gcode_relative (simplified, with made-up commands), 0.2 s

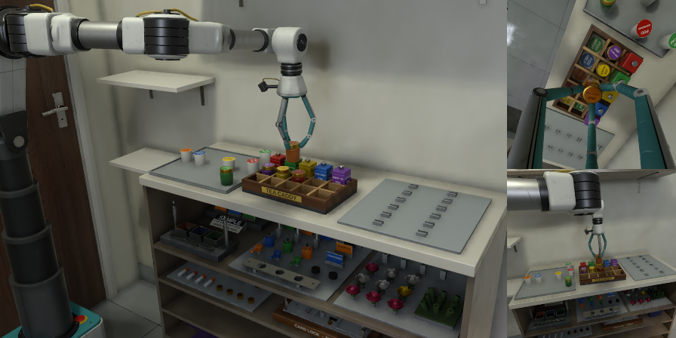R 457 -711 156, 0 0 -100, 100 -9 0, 34, tips 0 -21 198, 22 12 199, -20 13 199. Base. Camera -730 -1385 604, 77 53 -36, 55 -83 -4

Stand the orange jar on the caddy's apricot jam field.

G91 G1 X4.6 Y-32.7 Z-0.5 A0.0 B0.3 C-2.3 S19.1
M100 (index) -0.5 1.1 -0.4
